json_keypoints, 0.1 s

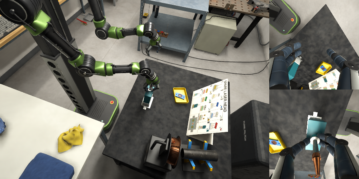R 604 -4 186, -3 -1 -100, -97 -24 3, 18, tips 0 -18 145, 12 17 145, -12 18 146. L 525 320 253, 0 -1 -100, 74 68 -1, 70, tips 0 44 145, 12 -43 147, -12 -43 147. Base. Camera 664 -604 1054, -16 53 -83, 94 34 4
{"right": {"points": [607.5, -3.0, 305.5, 622.3, 0.9, 185.0, 585.4, -8.2, 186.2], "thumb": [0.0, -17.9, 144.5], "index": [11.5, 16.6, 145.5], "middle": [-11.5, 18.1, 146.4]}, "left": {"points": [525.2, 320.9, 373.4, 557.7, 350.4, 253.1, 491.8, 289.7, 253.8], "thumb": [0.0, 43.7, 145.3], "index": [11.5, -43.4, 146.8], "middle": [-11.5, -42.6, 146.9]}, "base": [0.0, 0.0, 0.000]}

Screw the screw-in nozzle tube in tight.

{"right": {"points": [607.1, -3.4, 306.7, 614.7, -1.9, 186.3, 591.9, -5.7, 187.1], "thumb": [0.0, 2.4, 135.6], "index": [11.5, 2.6, 140.5], "middle": [-11.5, 0.1, 139.4]}, "left": {"points": [524.7, 320.7, 373.7, 557.4, 350.4, 253.4, 491.2, 289.4, 254.0], "thumb": [0.0, 43.9, 145.3], "index": [11.5, -43.8, 146.8], "middle": [-11.5, -42.8, 147.0]}, "base": [0.1, -0.1, 0.000]}
